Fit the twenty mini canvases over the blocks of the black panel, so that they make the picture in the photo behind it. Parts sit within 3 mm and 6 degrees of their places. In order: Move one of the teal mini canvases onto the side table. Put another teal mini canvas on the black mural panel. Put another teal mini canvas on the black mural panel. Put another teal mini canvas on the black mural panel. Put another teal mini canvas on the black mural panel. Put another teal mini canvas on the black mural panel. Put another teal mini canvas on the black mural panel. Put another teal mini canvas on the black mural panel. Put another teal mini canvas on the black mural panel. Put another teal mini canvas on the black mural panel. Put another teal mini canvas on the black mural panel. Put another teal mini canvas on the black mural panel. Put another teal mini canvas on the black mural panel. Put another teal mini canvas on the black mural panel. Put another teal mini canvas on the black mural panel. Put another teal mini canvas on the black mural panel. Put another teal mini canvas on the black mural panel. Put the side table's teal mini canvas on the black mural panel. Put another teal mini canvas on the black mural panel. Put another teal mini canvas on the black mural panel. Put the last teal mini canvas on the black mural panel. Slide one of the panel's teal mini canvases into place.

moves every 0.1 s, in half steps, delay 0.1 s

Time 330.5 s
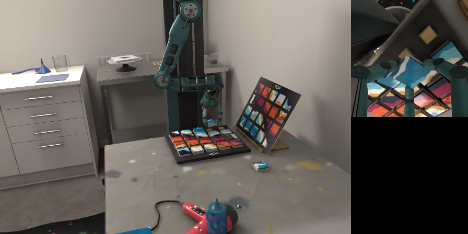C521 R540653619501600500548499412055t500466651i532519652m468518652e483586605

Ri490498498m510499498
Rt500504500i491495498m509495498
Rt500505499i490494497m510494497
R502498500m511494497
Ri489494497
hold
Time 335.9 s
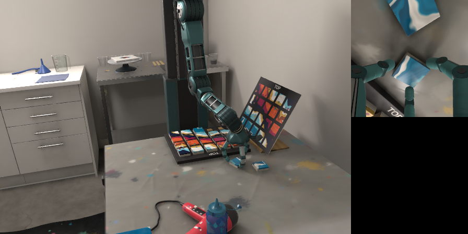C521 R563667540500600499423499436068t500460652i538522652m463521652e525593588

R498456500500496500500t500498500
R496456499502486500500
R492462499502476500500
R492476499502474500500
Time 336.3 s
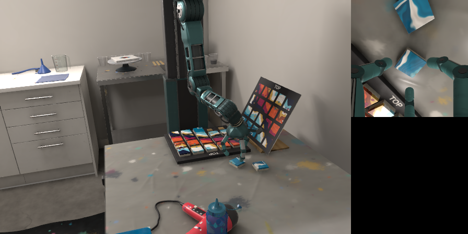C521 R562659540500600499426499433071t500456652i538522652m462522652e525593589

R494490499502482500500
R498498500500490500500
hold
hold
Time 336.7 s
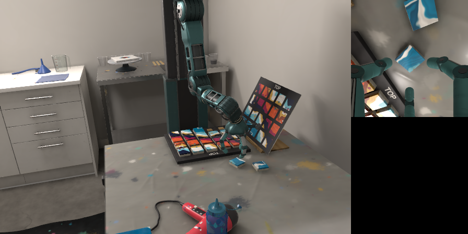C521 R561656540500600500436500423071t500456652i538522652m462522652e526592588

R500522498
R499544496
R498554498
R500548500
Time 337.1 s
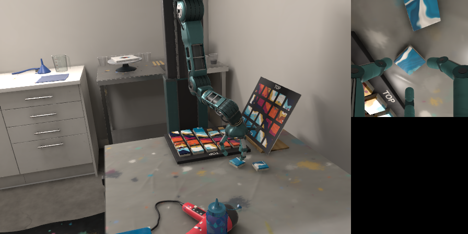C521 R561661540500600500436500423071t500456652i538522652m462522652e526592587

R500536500
R500524500
R500512500
hold
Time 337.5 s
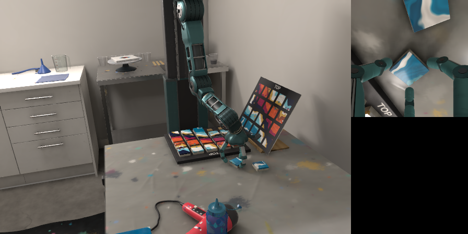C521 R561669540500600500436500423071t500456652i538522652m462522652e527592585

hold
R500498500t500502500i498499500m502499500
R500498500t500504500i496498500m504498500
R500498500t500504500i496498500
Rt500504500i496498500m504498500
Rt500504500i496498500m504498500
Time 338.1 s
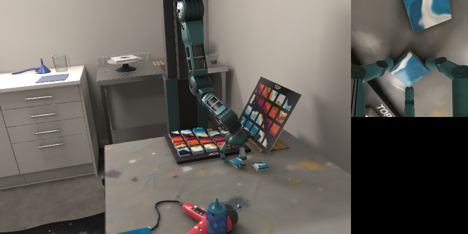C521 R561669540500600499436500423065t500460652i535520652m465520652e527592585

R500498500t500501500i499499500m501499500
R500486500t500503500i495497499m505497499
R500470500t500506499i492495498m509495498
R500452502
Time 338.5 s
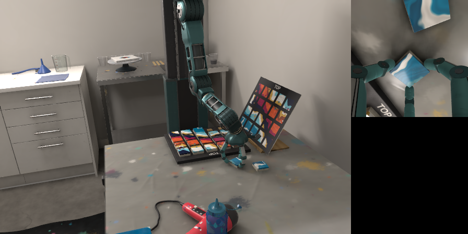C521 R561668540500600499436500423060t500462652i533519652m467519652e526592585

R500440508500498500500t500507499i491495498m509495498
R505444529500494500500
R508456554498490500500t500506498
R510476589498484500500
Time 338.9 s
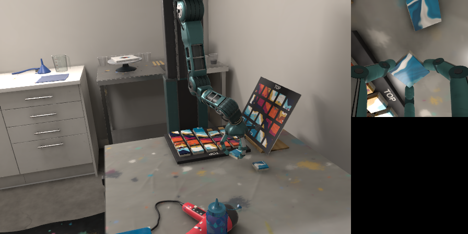C521 R562657542500600499437499422058t500463653i532518652m467519652e525593589

R509488616496476497500
R504498631498470498500
R495500633500464500500
R486500630502460500500
